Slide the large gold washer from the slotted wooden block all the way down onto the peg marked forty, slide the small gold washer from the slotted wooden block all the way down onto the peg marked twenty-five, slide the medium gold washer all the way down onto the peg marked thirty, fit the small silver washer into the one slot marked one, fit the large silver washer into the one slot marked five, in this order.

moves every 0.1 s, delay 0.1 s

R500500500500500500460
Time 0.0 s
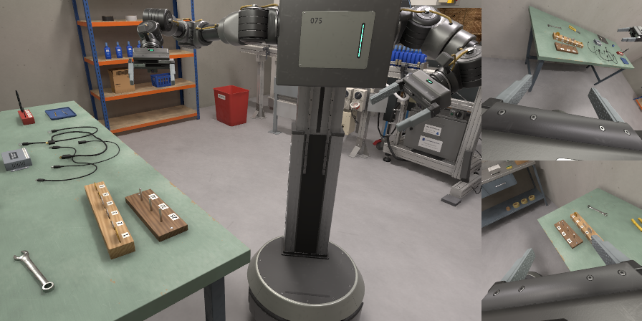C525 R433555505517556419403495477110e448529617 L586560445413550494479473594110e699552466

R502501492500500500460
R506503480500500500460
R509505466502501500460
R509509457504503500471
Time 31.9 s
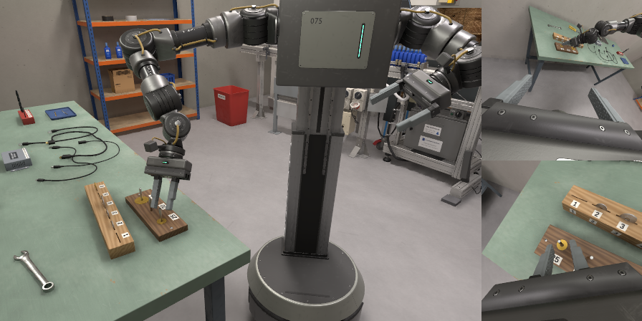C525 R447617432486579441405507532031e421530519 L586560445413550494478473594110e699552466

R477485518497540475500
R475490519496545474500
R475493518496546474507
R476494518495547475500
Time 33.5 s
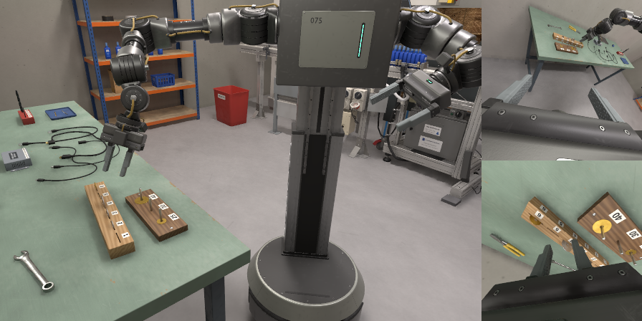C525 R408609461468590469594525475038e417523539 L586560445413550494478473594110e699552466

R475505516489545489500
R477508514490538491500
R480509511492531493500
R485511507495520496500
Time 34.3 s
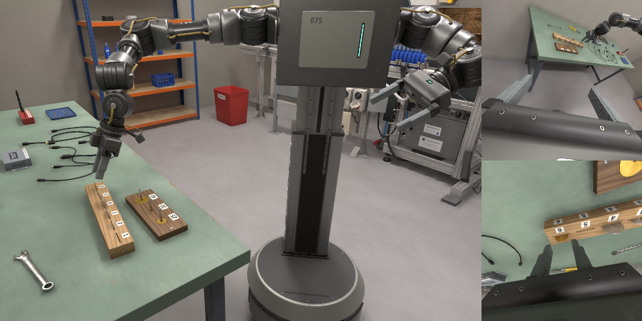C525 R394615468464591478552500415038e417525539 L586560445413550494478473594110e699552466

R501500500
hold
hold
hold
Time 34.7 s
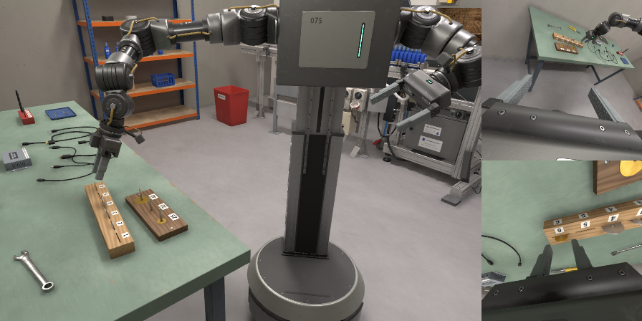C525 R394616468464591478553500415038e417525539 L586560445413550494478473594110e699552466

R498505499
R496510498
R495514497e501502491
R494515497
R495512497
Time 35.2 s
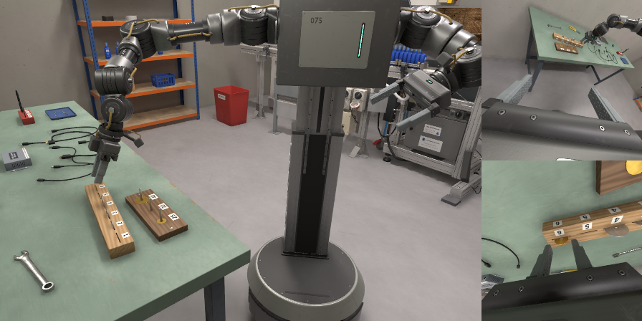C525 R392620467464591478553500415038e417526536 L586560445413550494478473594110e699552466

R497510498
R498505499
R499503500
hold
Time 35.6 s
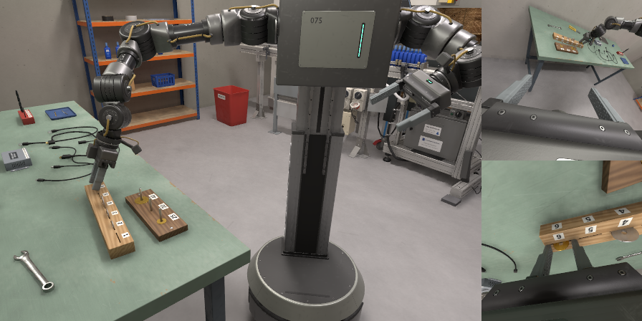C525 R391623466464591478553500415038e417528535 L586560445413550494478473594110e699552466

hold
hold
R500500500500500500486
hold
hold
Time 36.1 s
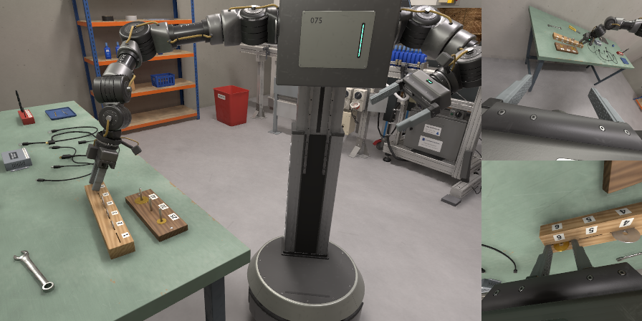C525 R391624466464591478553500415030e417528535 L586560445413550494478473594110e699552466

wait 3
R500500500500500500494
hold
hold
R500492500
R501484500500499500500
R504475498501493502500
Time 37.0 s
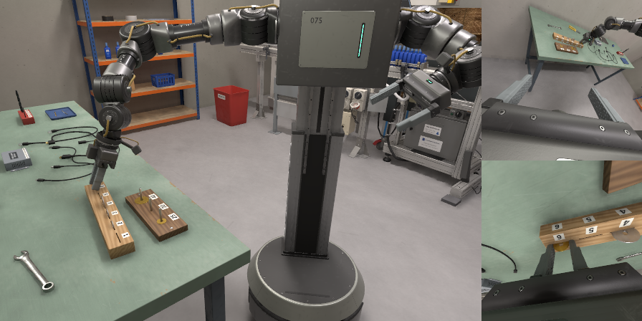C525 R391622466464591478553500415029e417527536 L586560445413550494478473594110e699552466

R509472495503484504500
R515474492505472507500
R518480490506461511500
R521486489506455514500
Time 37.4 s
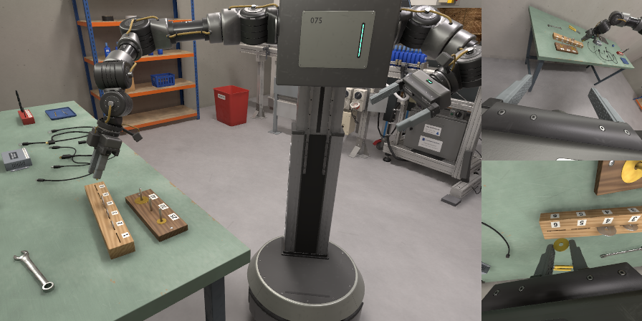C525 R395611464465589472575509434029e416523541 L586560445413550494478473594110e699552466

R522490489507453516500
R521492489507453518500
R521494489506453520500
R521495489505454522500
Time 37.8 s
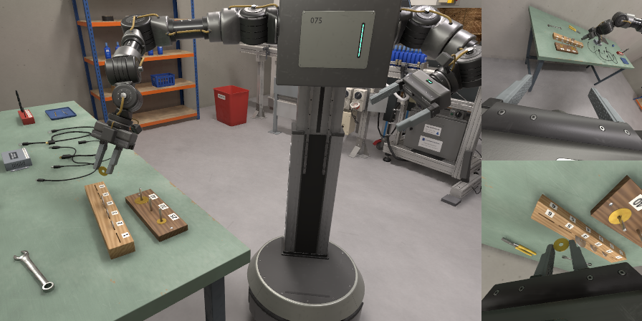C525 R404607459468584457594533495029e416522546 L586560445413550494478473594110e699552466

R521496489505455524500
R522496489505455526500
R521497489504456528500
R521498489504458530500
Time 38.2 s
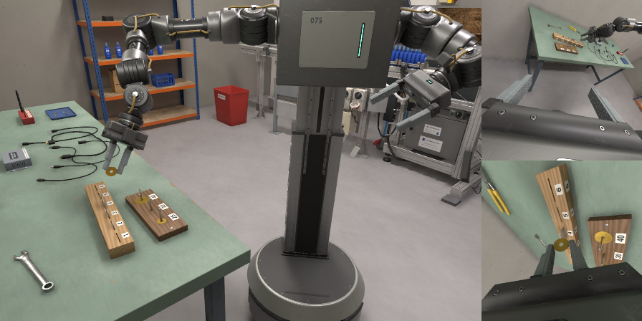C525 R413606455472577443561560551029e416522549 L586560445413550494478473594110e699552466

R521499490503459531500
R522500489503459532500
R520500489502461534500
R521501489501463536500
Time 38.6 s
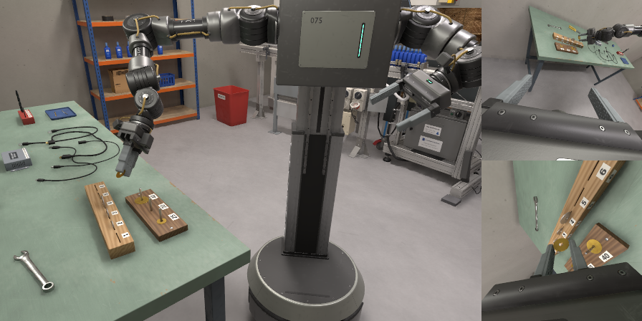C525 R422605450477568431494570571029e416523549 L586560445413550494478473594110e699552466

R521502489500464537500
R522504489500465538500e500509489
R522505489500466539500
R521505488499469539500
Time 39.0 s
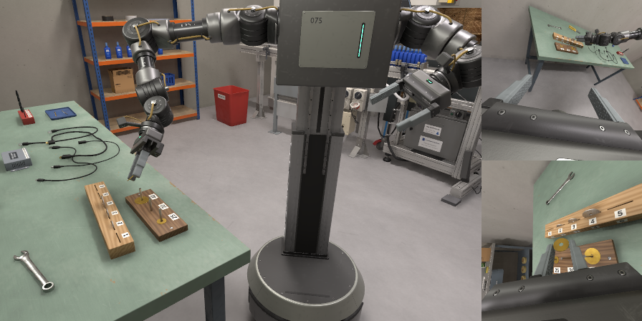C525 R430607446482557420428548551029e417527545 L586560445413550494478473594110e699552466

R520509491499473537500
R517514491498479531500
R513518493498485522500
R508518496498491512500
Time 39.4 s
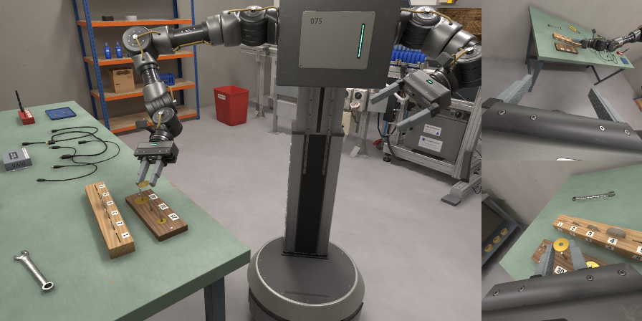C525 R438611442486547413402507519029e418535538 L586560445413550494478473594110e699552466

R503514499499497505500
R501509500
hold
R500501500
